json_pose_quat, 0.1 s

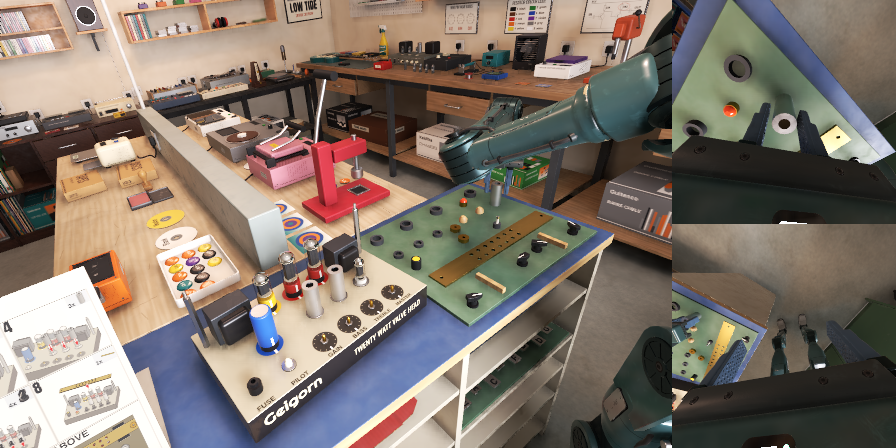R 481 -10 324, 0 0 -100, 0 -100 0, 110. L 489 338 58, 0 0 -100, -24 -97 0, 37. Base. Camera -475 520 542, 82 24 -52, 21 -97 -12
{"right": {"position": [0.481, -0.010, 0.324], "rotation": [0.000, -1.000, 0.000, 0.000], "gripper": 0.110}, "left": {"position": [0.489, 0.338, 0.058], "rotation": [0.001, 0.993, -0.120, 0.000], "gripper": 0.037}, "base": [0.000, 0.000, 0.000]}

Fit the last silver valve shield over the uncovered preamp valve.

{"left": {"gripper": 0.016}}
